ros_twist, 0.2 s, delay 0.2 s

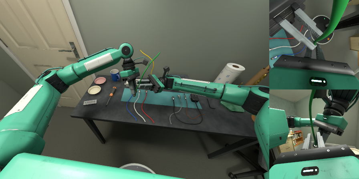R 513 28 273, -48 83 27, 87 48 6, 20. L 503 59 226, -42 -25 -88, -86 42 29, 14. Camera 138 10 597, 71 9 -70, 12 -99 0

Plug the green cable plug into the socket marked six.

right_twist: {linear: {x: 0.000, y: 0.004, z: 0.000}, angular: {x: 0.00, y: 0.00, z: 0.00}}
right_gripper: {position: 0.020}
left_twist: {linear: {x: 0.000, y: 0.000, z: 0.000}, angular: {x: 0.00, y: 0.00, z: 0.00}}
left_gripper: {position: 0.000}
